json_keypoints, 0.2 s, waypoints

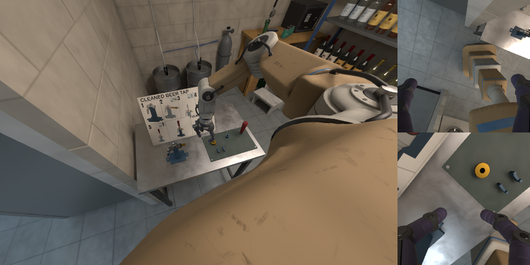R 359 -336 119, -1 0 -100, -94 -33 1, 46, tips 0 -32 146, 0 31 147. L 372 221 614, 0 0 -100, 0 -100 0, 126, tips 0 75 146, 0 -74 147. Base. Head -40 54. Camera 71 -48 736, 44 -38 -81, -65 -76 0
{"right": {"points": [359.9, -336.1, 238.7, 390.1, -325.3, 118.4, 327.7, -347.0, 118.9], "thumb": [0.0, -31.7, 145.9], "index": [0.0, 31.0, 146.6]}, "left": {"points": [372.5, 221.5, 733.9, 372.3, 148.4, 613.9, 372.3, 294.5, 613.9], "thumb": [0.0, 74.5, 146.0], "index": [0.0, -74.0, 146.5]}, "base": [0.0, 0.0, 0.000], "head": [-0.702, 0.948]}

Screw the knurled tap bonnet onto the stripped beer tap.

{"right": {"points": [349.0, -369.0, 217.1, 377.8, -354.1, 96.9, 318.8, -384.3, 97.3], "thumb": [0.0, -31.4, 145.8], "index": [0.0, 30.8, 146.5]}, "left": {"points": [372.5, 221.5, 733.8, 372.4, 148.4, 613.8, 372.3, 294.5, 613.7]}, "base": [0.1, 0.1, 0.000]}
